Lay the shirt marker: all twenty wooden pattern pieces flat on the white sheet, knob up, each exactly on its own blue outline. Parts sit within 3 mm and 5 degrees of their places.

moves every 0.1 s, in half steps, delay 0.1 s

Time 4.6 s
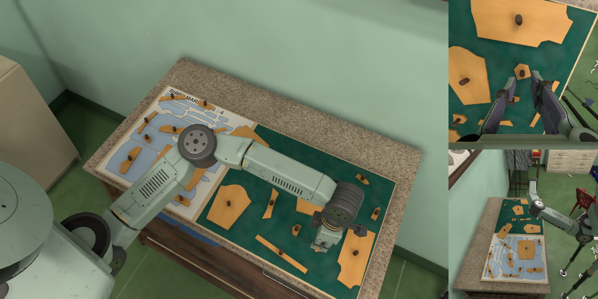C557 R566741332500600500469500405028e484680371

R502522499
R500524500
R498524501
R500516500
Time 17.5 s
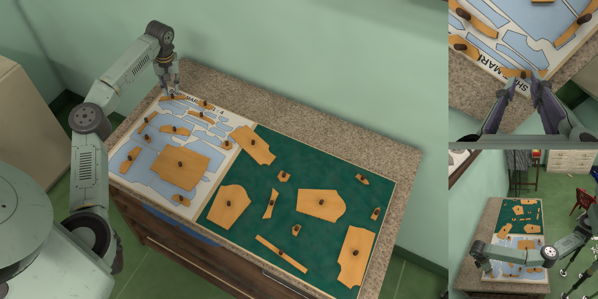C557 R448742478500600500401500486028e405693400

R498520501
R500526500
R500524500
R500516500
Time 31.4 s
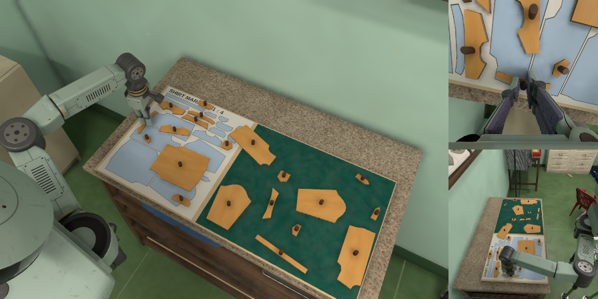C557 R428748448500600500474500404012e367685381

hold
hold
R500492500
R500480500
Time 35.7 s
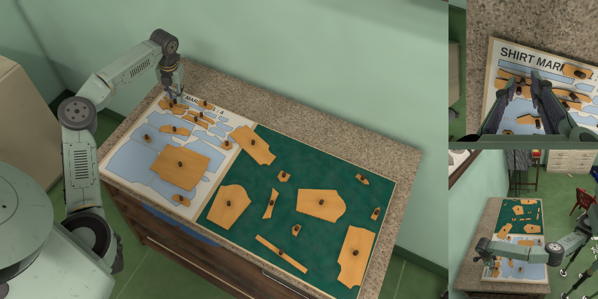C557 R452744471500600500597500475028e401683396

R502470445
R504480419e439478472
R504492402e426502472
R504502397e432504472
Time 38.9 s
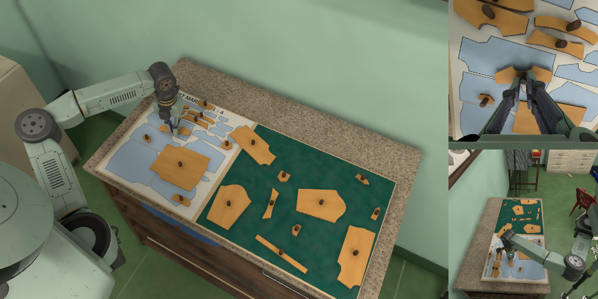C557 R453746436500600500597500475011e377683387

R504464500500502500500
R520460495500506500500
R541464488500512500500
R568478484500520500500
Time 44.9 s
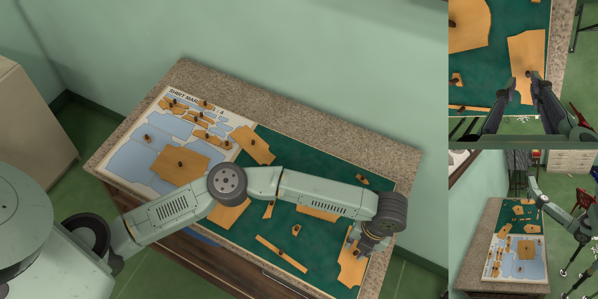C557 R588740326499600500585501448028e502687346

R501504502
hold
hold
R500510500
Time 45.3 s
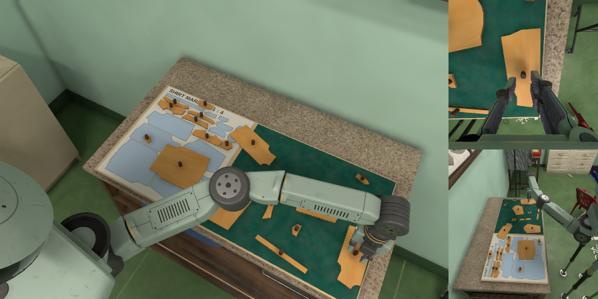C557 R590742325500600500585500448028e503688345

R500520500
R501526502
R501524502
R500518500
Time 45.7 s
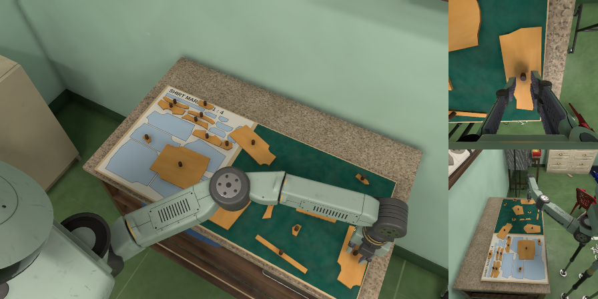C557 R591745325500600500585500448028e503690346

R500510500500500500472
hold
hold
hold
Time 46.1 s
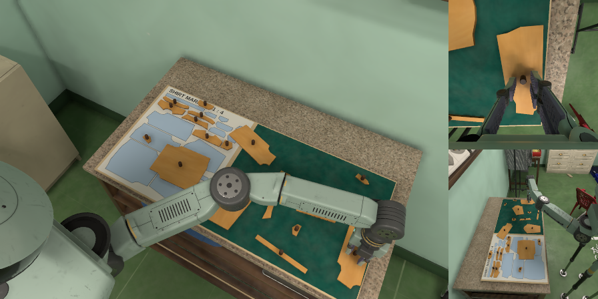C557 R591748325500600500585500448024e503691346

hold
hold
hold
hold
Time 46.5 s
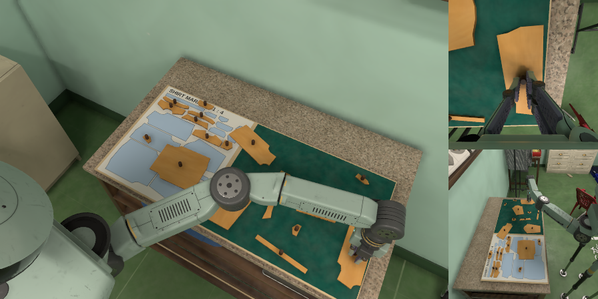C557 R591748325500600500585500448011e503691346

hold
R500490500
R500480500
R498468501
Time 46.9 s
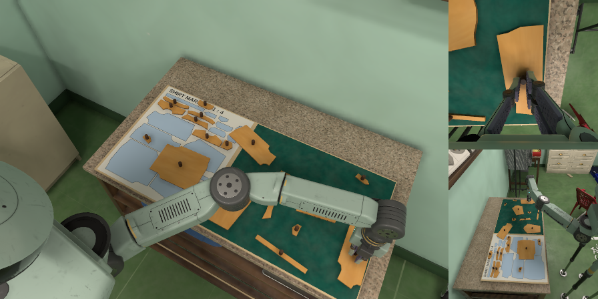C557 R591746325500600500585500448011e503691346

R495460503
R481458516500506500500
R463462532500512500500
R438476551498520501500
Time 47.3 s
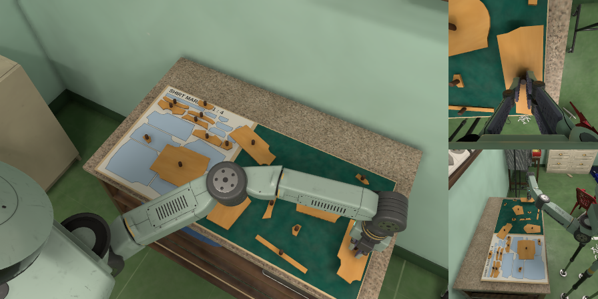C557 R588738327500600501584500445011e501686348

R418488568498526501500
R405496579499530503500e413476602
R402498581499532503500
R399500584499532503500
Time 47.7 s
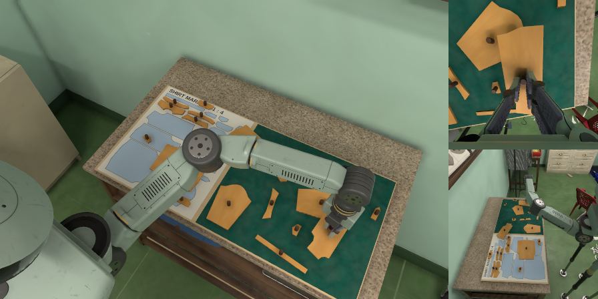C557 R570736342501600500571500430011e487681368

R400500582499532503500
R402500581499532503500
R400500582499532503500
R402500581499532503500
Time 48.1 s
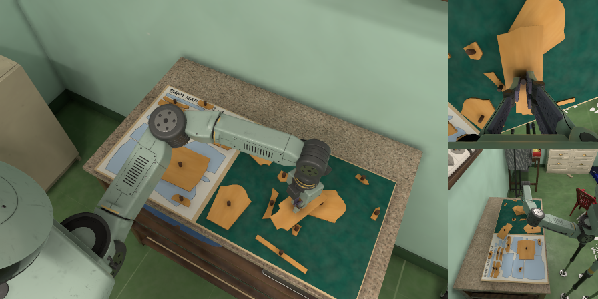C557 R549736360501600500553500415011e465679385

R401502583499532503500
R401500583498532501500
R399500584500532500500
R402500581501532502500
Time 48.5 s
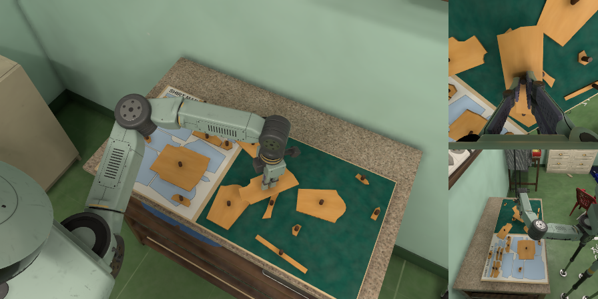C557 R528736378501600500531499405011e442680395

R403502583501532502500
R404500582499530503500
R404500580499530503500
R400500582501532502500
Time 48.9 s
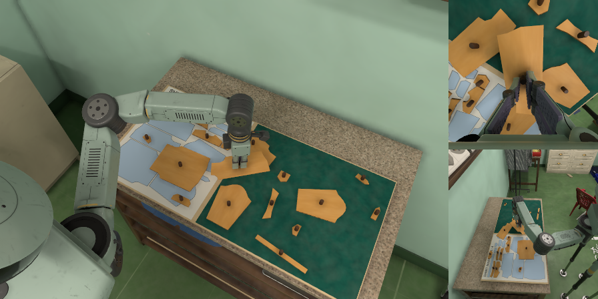C557 R507736396500600500508500400011e419683399

R402500581500532500500
R402500581500532500500
R403500583501532502500
R404500582501530502500
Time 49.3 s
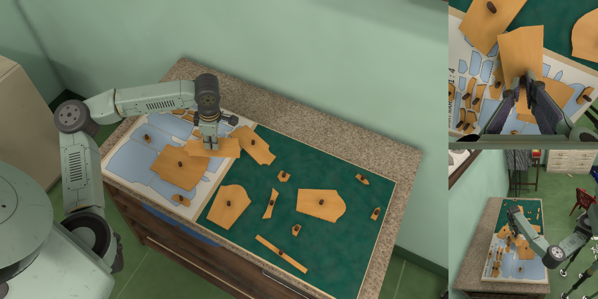C557 R485736414501600500483500401011e399687397

R404500580501530502500
R404500580500532500500
R405502579500532500500e454506480
R407508578501530502500e460492478
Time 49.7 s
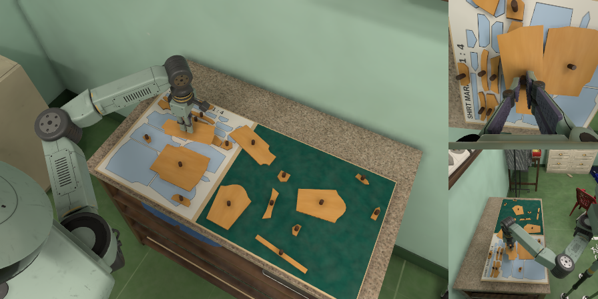C557 R464736432501600499461500408011e386690393

R418510568501526502500e471494483
R441512548503518501500
R467514528503512501500
R487512513
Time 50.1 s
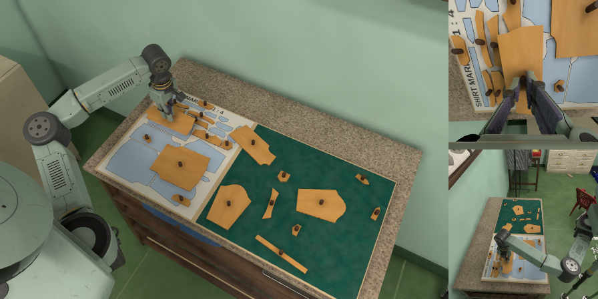C557 R449738445500600500446500416011e379691390

R496508504
R500504500
hold
hold
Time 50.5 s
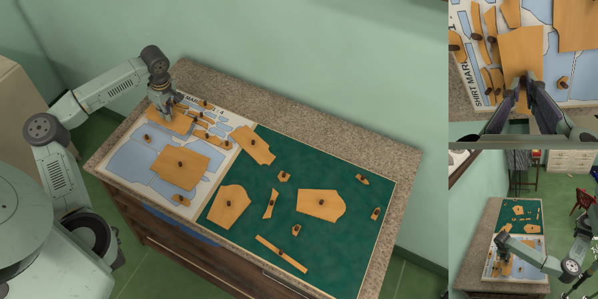C557 R448740446500600500445500417011e378692390

R502510499
R502522499
R500528500
R500530500
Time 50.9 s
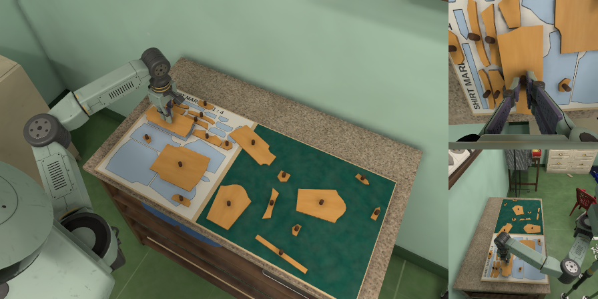C557 R448743446500600500445500417011e378693390

R500524500
R500518500
R500508500
R500504500500500500517
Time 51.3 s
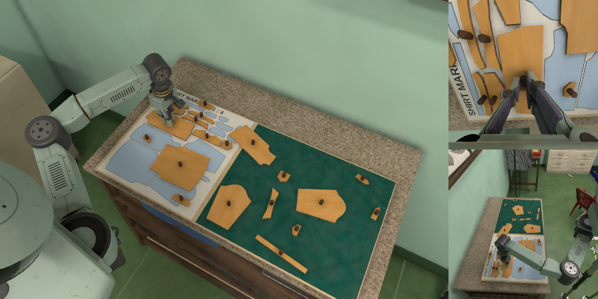C557 R448748446500600500445500417011e378695390

hold
hold
hold
hold
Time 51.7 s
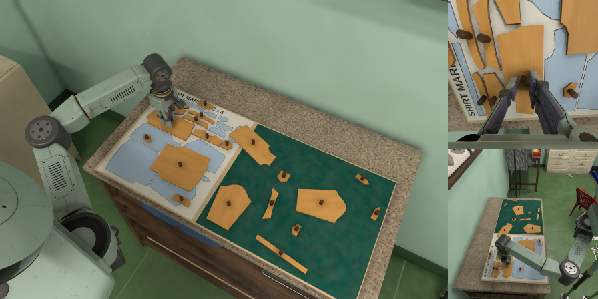C557 R448748446500600500445500417025e378695390

hold
hold
R500492500
R499484498
R502472495
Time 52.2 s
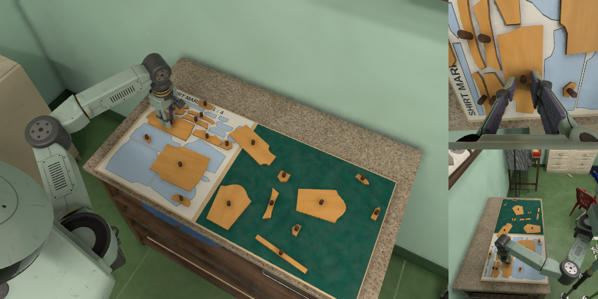C557 R448747446500600500445500417028e378695390

R504466487
R511466463500498500500
R518470433
R528478399500496500500
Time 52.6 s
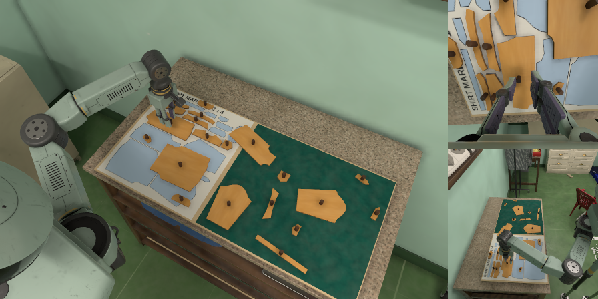C557 R449740440500600501445500416028e377692389

R533492378497494499500
R536504372497494499500
R536510375498494501500
R527512402498494501500
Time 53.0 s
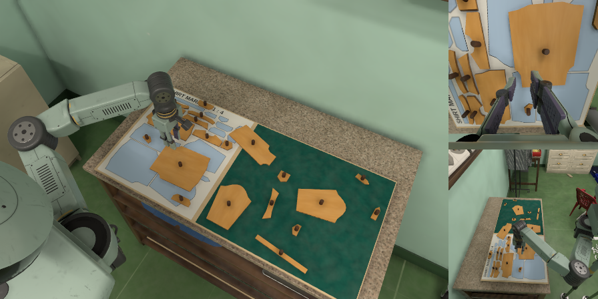C557 R456739414500600501449501414028e372689385

R519514430
R509514464
R504510487
hold
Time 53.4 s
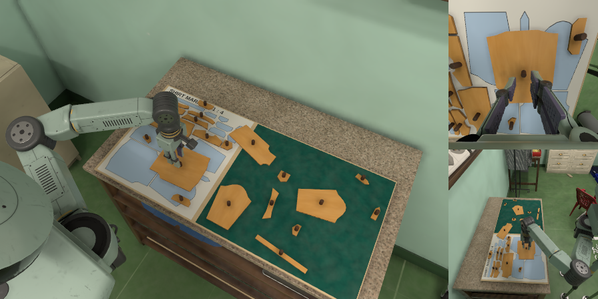C557 R459741402499600501450500413028e371687384

hold
hold
R501510502
R501520502
R500526500
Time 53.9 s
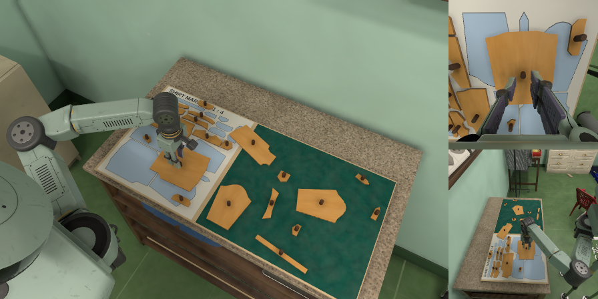C557 R460742402500600500450500413028e371688385

R500522500
R500516500
R500510500500500500472
hold
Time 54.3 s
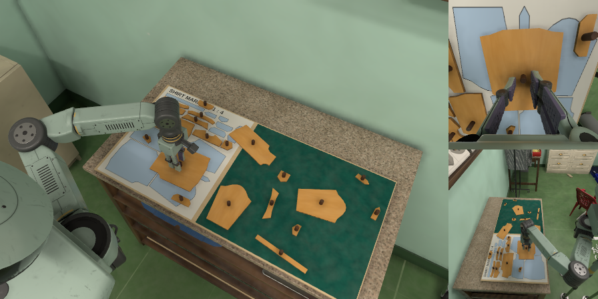C557 R460747402500600500450500413028e371690385

R500502500
hold
hold
hold
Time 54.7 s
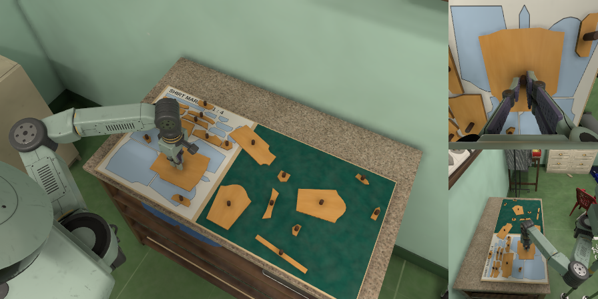C557 R460748402500600500450500413012e371691385

R500498500
R500490500
R500480500
R498468501
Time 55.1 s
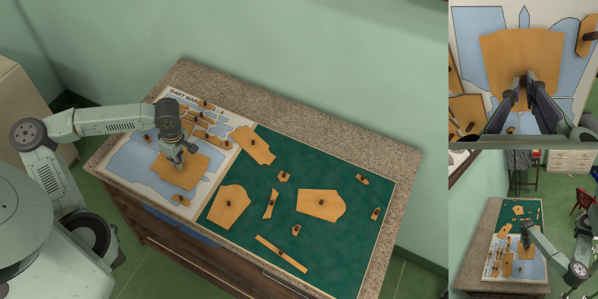C557 R460747402499600500450500413011e371690385

R498460501500496500500
R494460501500482500500
R487464500500466500500
R479476502500446500500
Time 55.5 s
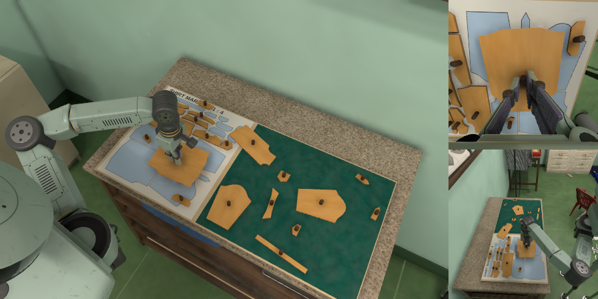C557 R459739402500600500455500411011e371686384

R470488504500430500500
R465496502500418500500
R465498502500416500500
R467500501500416500500
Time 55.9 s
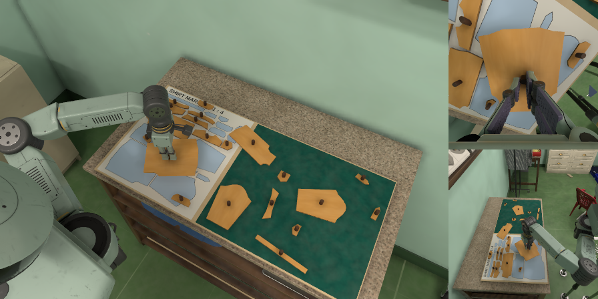C557 R453736402500600500504500400011e366680378

R467500501500416500500e476484470
R465500502500414500500e473508478
R466498504500412500500e475506477
R466500504500414500500e478488471
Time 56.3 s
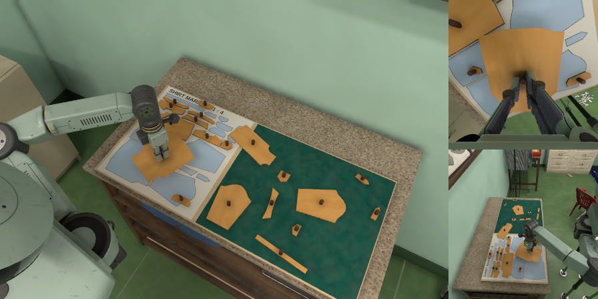C557 R446736403500600500563500422011e361678372

R465500502500416500500e477504476
R465500502500414500500e477506476
R465500502500412500500e479496472
R465498502499414503500e478506478
